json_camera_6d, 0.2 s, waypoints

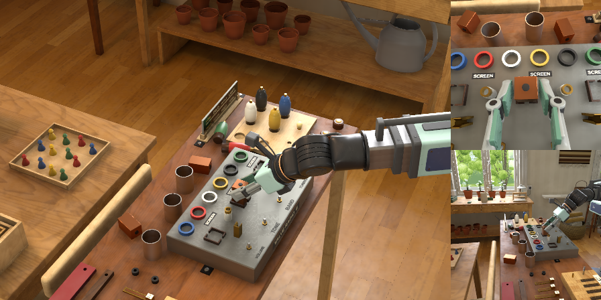R 38 86 1602, -62 33 71, 46 -59 67, 38. Base. Camera 1204, -1 -76 -65
{"arm": {"position": [0.038, 0.086, 1.602], "rotation": [-0.636, -0.741, -0.215, 0.459, -0.587, 0.667], "gripper": 0.038}, "base": [0.000, 0.000, 0.000]}

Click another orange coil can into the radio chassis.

{"arm": {"position": [0.033, 0.051, 1.584], "rotation": [-0.640, -0.741, -0.204, 0.459, -0.582, 0.672], "gripper": 0.038}, "base": [0.000, 0.000, 0.000]}
